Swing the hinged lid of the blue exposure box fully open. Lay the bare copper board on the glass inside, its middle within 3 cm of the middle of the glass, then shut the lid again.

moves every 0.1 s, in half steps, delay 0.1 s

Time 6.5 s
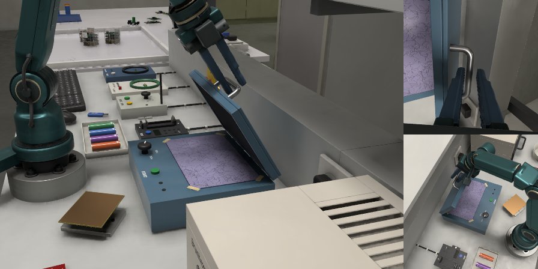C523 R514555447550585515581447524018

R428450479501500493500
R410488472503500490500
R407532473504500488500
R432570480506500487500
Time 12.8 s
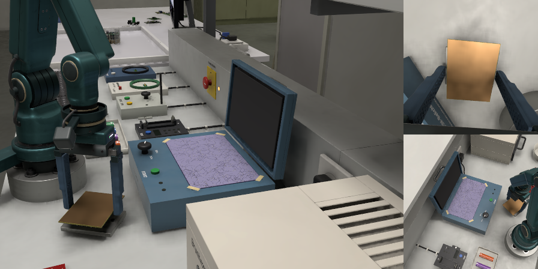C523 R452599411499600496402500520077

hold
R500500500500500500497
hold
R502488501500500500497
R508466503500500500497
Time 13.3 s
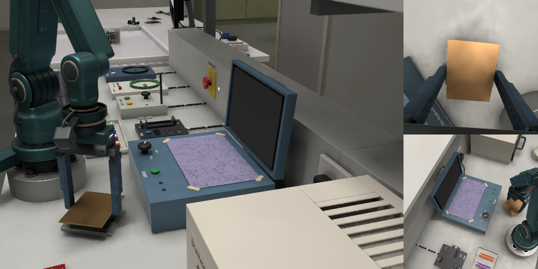C523 R452599411499600497402500520075

R514436508500500500497
R520410513500500500497
R537402524501494498497
R559410539503486500497
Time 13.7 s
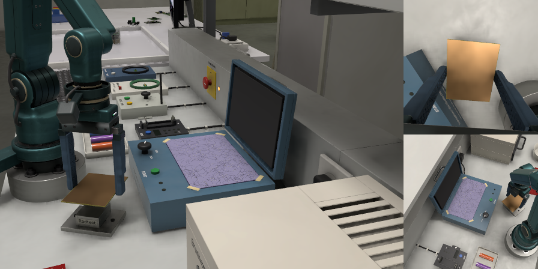C523 R455588413499600496402500520075

R584434556503476500497
R602460568504468501497
R616482576504462501497
R621494580506460499497
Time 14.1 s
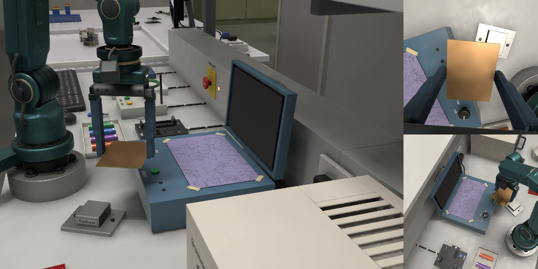C523 R469578421499600497400500506075

R622500581506460499497
R622502581507460498497
R616510576506462499497
R602526568506468499497
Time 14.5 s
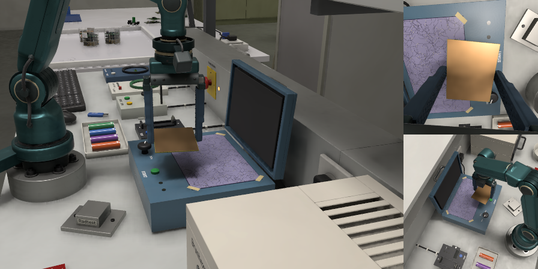C523 R489577435499600500401499483075

R579540552504478498497
R550548534504488498497
R528542517
R512528507
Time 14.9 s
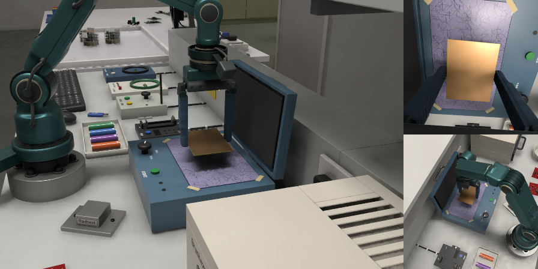C523 R501583443499600502404499471075

hold
hold
hold
hold
R500508500
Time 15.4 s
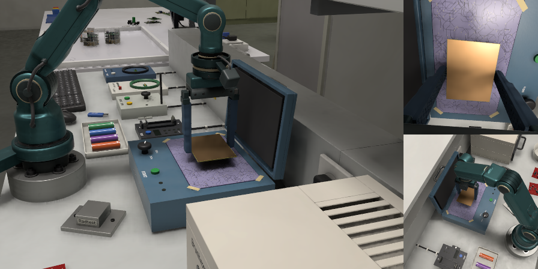C523 R502586443499600502404500471075

R499518502
R499526502
R499528502
R500522500
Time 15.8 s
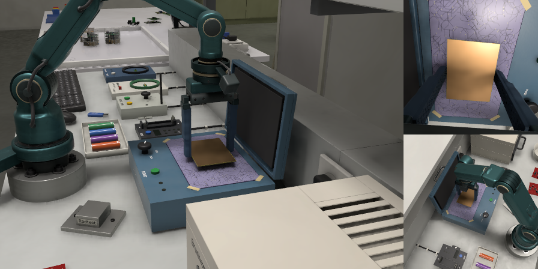C523 R502589444499600502404500471075

R500516500498500499500
hold
R500506500500500500497
R500506500500500500497
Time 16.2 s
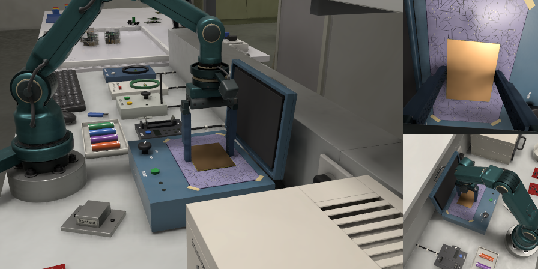C523 R502590444500600501404500471075

R500506500500500500497
R500506500500500500497
hold
hold
hold
R500506500500500500510
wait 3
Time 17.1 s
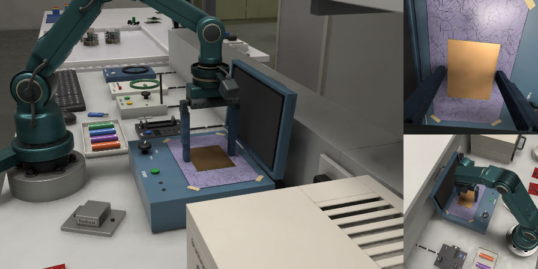C523 R502590444500600501404500471080

R500494500
R500472500
R502440507503500492460
R505410517506500479460
R508392535511500460460
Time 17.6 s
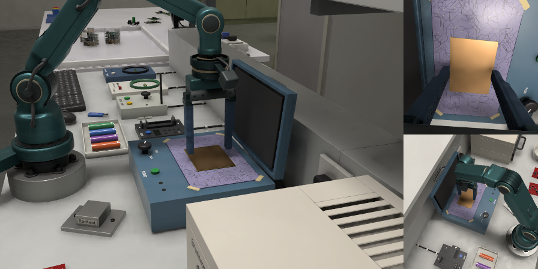C523 R502585444502600502404502471050

R513384551517500440460
R515380562522500426500
R515378568523500419500
R524382567523502419500
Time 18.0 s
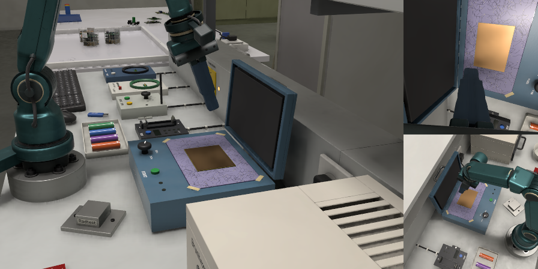C523 R505565452536593511411538473000

R536390564521502425500
R555412559519500441500
R579440552512498461500
R592476542508498481500
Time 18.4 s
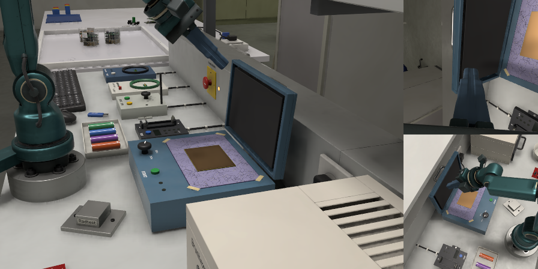C523 R511548463570569520434573480000

R591506533
R580526525
R562532518
R544526512
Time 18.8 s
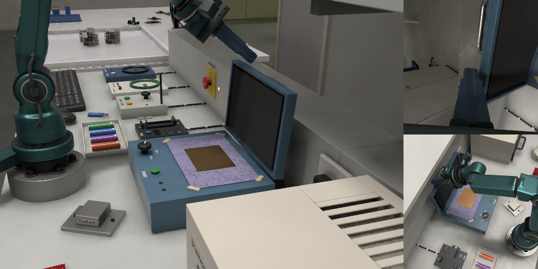C523 R526548469573565522438576481000

hold
hold
R503502500
hold
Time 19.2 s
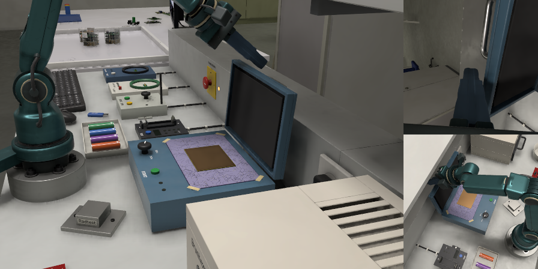C523 R530551470573564522438577481000

hold
R478506493498500506500
R452512483496500512500
R427514476494500521500
R413516472492500529500
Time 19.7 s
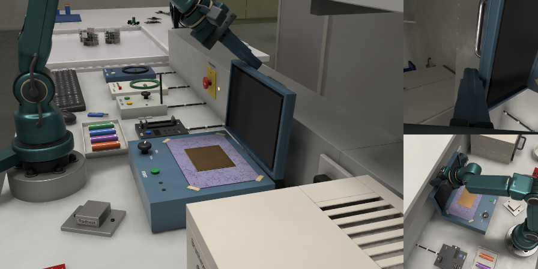C523 R526551468571567521436574480000

R399530469489500537500
R394544467488500541500
R394558467489500540500
R401560471490500535500
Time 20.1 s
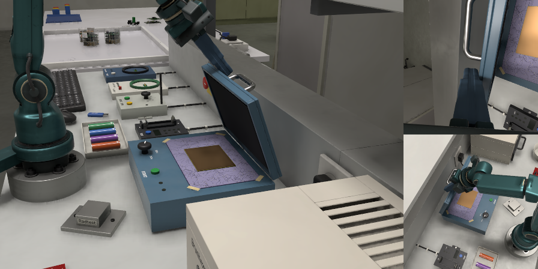C523 R510555463557580517423560477000

R410566472491500531500
R419574477491500528500
R432580480493500522500
R444582484496500515500
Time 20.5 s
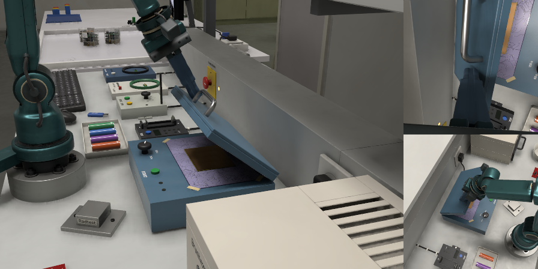C523 R495566459542590513414544474000

R457580487497500510500
R467576490
R478564493498500506500
R485550496
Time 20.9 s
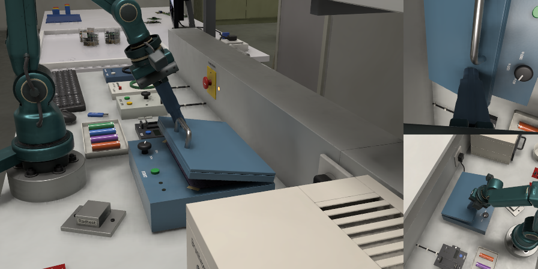C523 R488580457537592511412539473000

R491534498
R496522499
R498512499
hold
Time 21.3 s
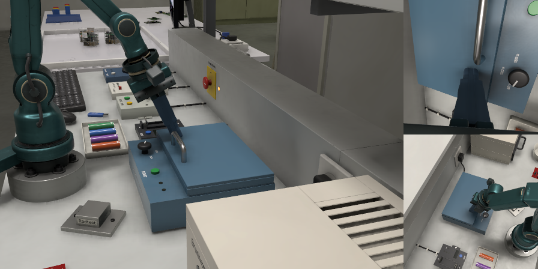C523 R486585456537592511412538473000

R498508499
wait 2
R498482499
R496452499499500502540
R485410496500500500540
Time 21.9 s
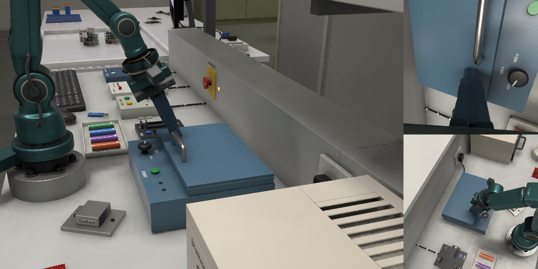C523 R486584456536593511411538473001

R473384492500500500540
R463382489500500500540
R460398489
R471434492
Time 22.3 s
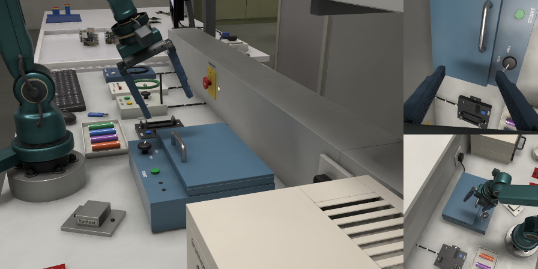C523 R482566455536593511411538473080

R482468496
hold
hold
hold
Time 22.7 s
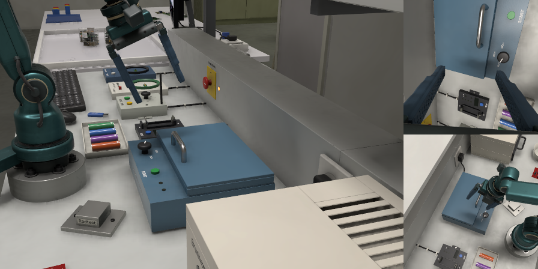C523 R479560454536593511411538473080

hold
hold
hold
hold
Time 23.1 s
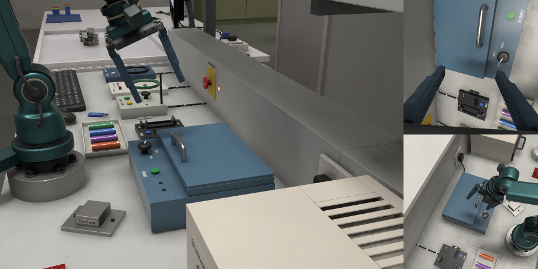C523 R479560454536593511411538473080

hold
hold
hold
hold
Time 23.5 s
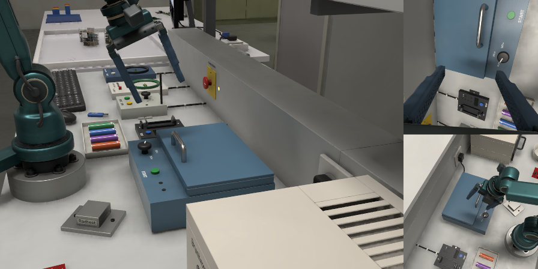C523 R479560454536593511411538473080

done
